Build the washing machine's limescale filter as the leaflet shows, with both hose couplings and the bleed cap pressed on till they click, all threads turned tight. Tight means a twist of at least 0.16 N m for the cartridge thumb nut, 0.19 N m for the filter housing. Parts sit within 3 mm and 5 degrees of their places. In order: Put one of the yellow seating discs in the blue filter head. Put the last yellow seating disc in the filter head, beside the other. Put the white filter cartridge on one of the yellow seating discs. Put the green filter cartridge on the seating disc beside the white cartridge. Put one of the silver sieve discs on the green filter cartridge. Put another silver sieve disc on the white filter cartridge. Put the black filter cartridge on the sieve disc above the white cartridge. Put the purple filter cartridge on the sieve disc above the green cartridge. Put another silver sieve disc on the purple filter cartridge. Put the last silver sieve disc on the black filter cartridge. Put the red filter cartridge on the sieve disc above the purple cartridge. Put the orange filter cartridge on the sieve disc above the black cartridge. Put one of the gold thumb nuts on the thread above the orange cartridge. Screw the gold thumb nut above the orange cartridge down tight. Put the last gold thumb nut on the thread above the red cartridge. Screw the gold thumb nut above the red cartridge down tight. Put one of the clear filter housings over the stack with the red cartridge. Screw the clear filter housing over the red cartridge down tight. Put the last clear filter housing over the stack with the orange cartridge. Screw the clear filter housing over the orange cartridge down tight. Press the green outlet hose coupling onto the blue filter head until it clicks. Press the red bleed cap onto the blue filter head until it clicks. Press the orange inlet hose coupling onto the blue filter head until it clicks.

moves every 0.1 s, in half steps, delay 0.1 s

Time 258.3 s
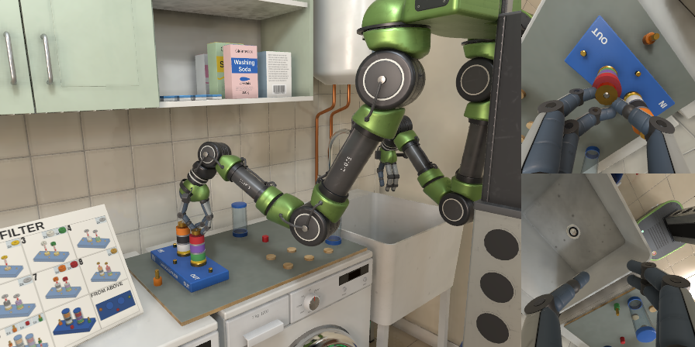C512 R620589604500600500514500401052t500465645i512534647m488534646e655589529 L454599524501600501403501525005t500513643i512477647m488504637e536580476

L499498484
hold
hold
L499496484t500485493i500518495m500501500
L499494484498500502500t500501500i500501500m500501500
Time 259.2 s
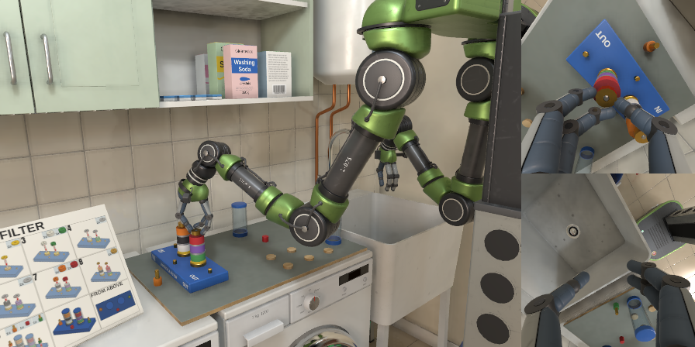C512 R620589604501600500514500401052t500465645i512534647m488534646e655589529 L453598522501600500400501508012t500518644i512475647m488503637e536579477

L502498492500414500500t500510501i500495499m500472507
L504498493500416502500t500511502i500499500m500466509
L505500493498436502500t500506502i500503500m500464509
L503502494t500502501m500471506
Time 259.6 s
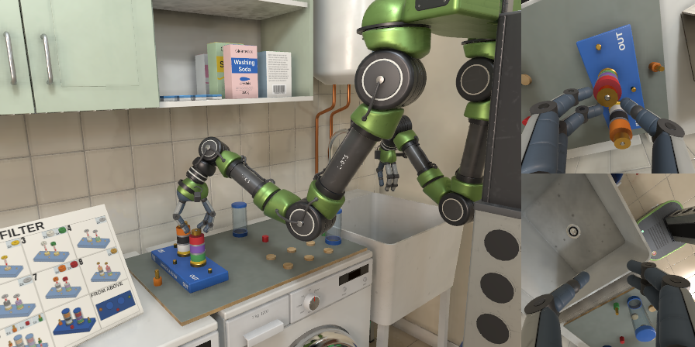C512 R620589604500600500514500401052t500465645i512534647m488534646e655589529 L453598521500600501406501466039t500528645i512471647m488473645e534577481

Lm500496501
Lt500499500m500508500
L502498500500498500500m500512499
hold
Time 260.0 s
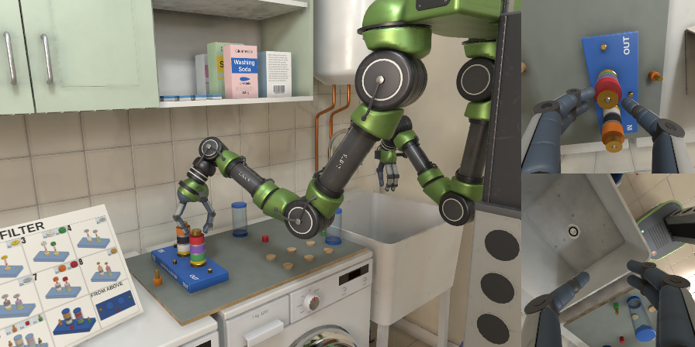C512 R620589604501600500514500401052t500465645i512534647m488534646e655589529 L453598521500600500409500459039t500528645i512473647m488470647e533577482

L502498498500496500500t500496500i500504500m500503500
L502500498500474500500t500495500i500505500m500505500
L502502498500450500500t500495500i500505500
L502502498500428500500t500495500i500505500m500505500
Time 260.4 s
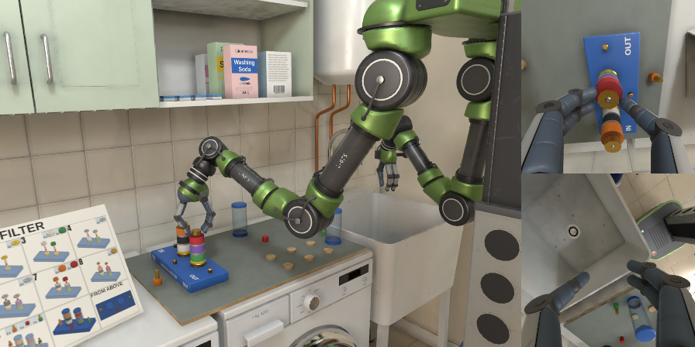C512 R620589604500600500514500401052t500465645i512534647m488534646e655589529 L453598521500600500413500450030t500523645i512477647m488476647e533576483

L502502498500422500500t500495500i500505500m500505500
L502498498500440500500t500501500i500505500m500505500
L505500497500464500500i500501500m500505500
Lm500505500
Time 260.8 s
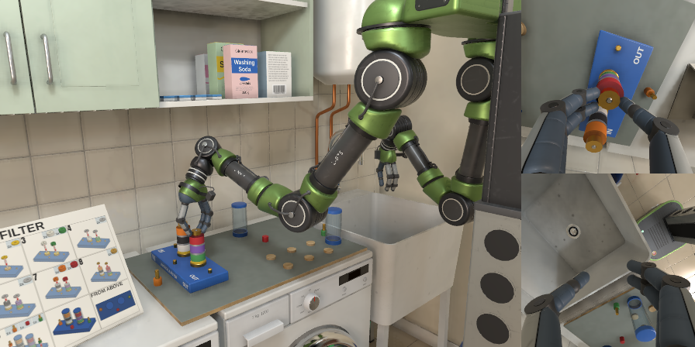C512 R620589604501600500514500401052t500465645i512534647m488534646e655589529 L453598521500600500435500424026t500524646i512481647m488481646e530573485

Lt500499500i500499500m500505500
Lm500505500
Lm500505500
Lm500505500
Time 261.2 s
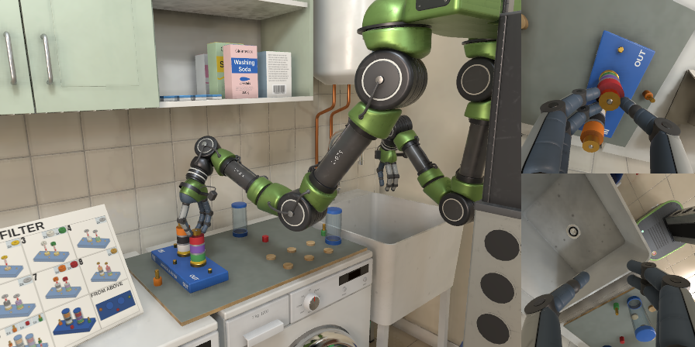C512 R620589604501600500514500401052t500465645i512534647m488534646e655589529 L453598521500600500436500423023t500524646i512480647m488486647e529573486

Lm500505500
Lt500492497i500506498m500504498
L502498498500504500500t500483494i500513496m500510495
L502504498500524500500t500477490i500517493m500515492
L502506500500548500500t500481492i500513495m500513494
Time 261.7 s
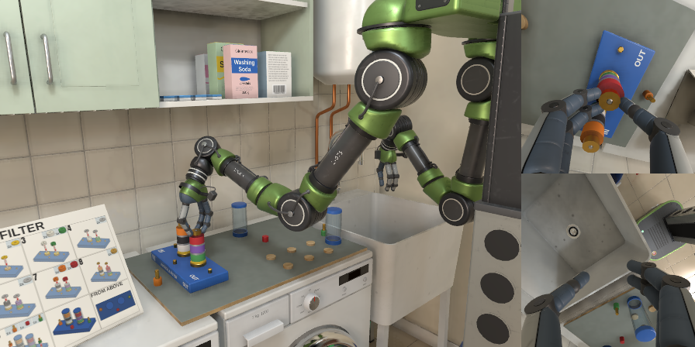C512 R620589604501600500514500401052t500465645i512534647m488534646e655589529 L453599521500600500434500424019t500521645i512483646m488489646e530573485

L502508500500568500500t500478491i500516494m500515493
L502510502500580500500t500475489i500519493m500517492
L502510500500584500500t500472487i500522491m500519491
L502510498500586502500t500470485i500525490m500519491
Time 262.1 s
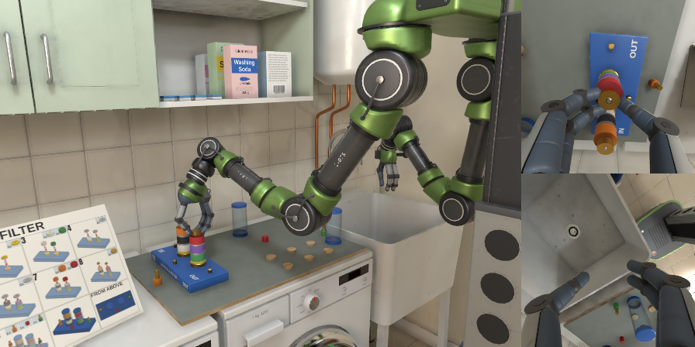C512 R620589604500600500514500401052t500465645i512534647m488534646e655589529 L453599521501600500412501453015t500520644i512482645m488493644e533576482

L502508498500586502500t500468482i500528488m500518490
L502508498500582502500m500516491
L501502496500562502500i500529487m500514492
L501496494500544500500i500528488m500506497
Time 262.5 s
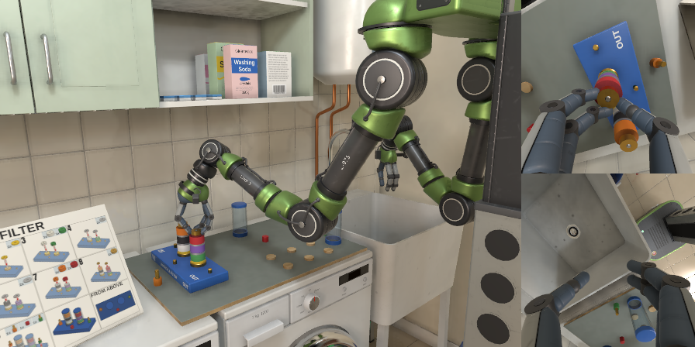C512 R620589604500600500514500401052t500465645i512534647m488534646e655589529 L453599523501600500400501492005t500516642i512480646m488507637e535578479

L502494492500548502500t500474486i500530487m500504497
L502494490502560502500t500475487i500533485m500505497
L502496488502556502500
L500496488t500477488i500535483
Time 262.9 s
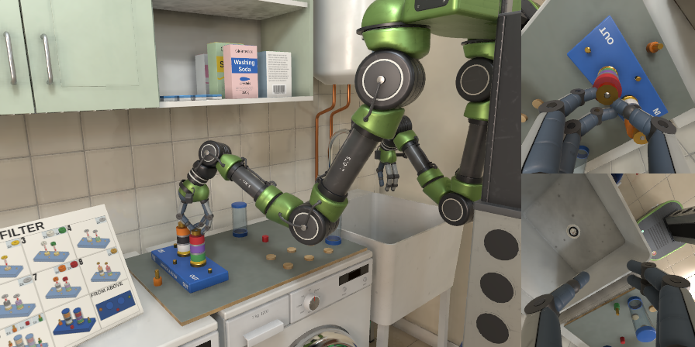C512 R620589604500600500514500401052t500465645i512534647m488534646e655589529 L454599523501600500402501518003t500513642i512479647m488507637e536580477

hold
hold
hold
hold
